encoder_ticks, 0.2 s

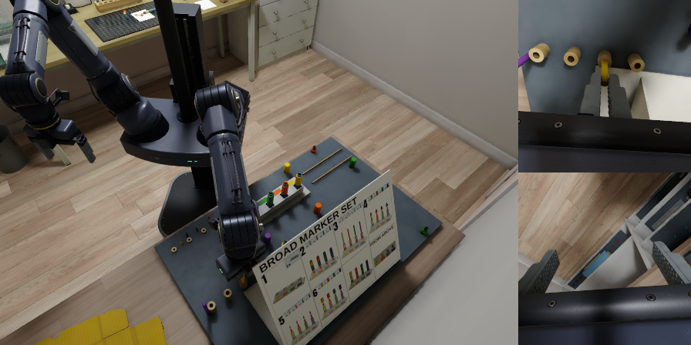R joints -29 7 -15 101 -18 78 18, 390 -200 1077, 0 0 -100, 0 100 0, 110. L joints -11 55 -41 51 13 78 28, 624 309 956, 0 0 -100, -70 71 0, 8. Torso joints 495. Base. Camera 905 366 1726, -62 -4 -78, -9 100 2
1717,2133,1872,3193,1844,2932,2257,110,1925,2669,1578,2623,2200,2930,2365,8,495,0,0,2048

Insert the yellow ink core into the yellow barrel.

1717,2132,1872,3194,1844,2932,2257,110,1921,2654,1576,2600,2193,2967,2369,7,495,0,0,2048
